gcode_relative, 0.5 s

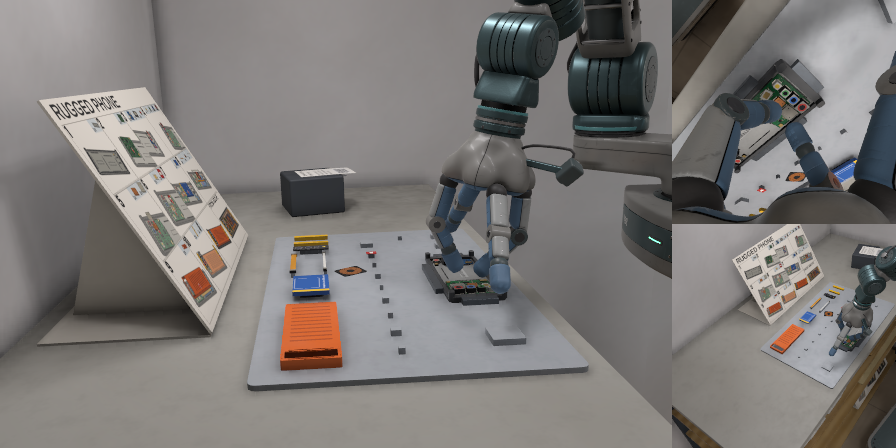R 428 173 45, 20 2 -98, 97 11 20, 13, tips 0 -16 158, 124 0 138, 0 15 157, -124 0 138. Camera 524 933 286, 9 -97 -24, -100 -8 -4

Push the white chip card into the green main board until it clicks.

G91 G1 X5.3 Y-2.1 Z6.7 A0.0 B-0.2 C0.0 S12.3
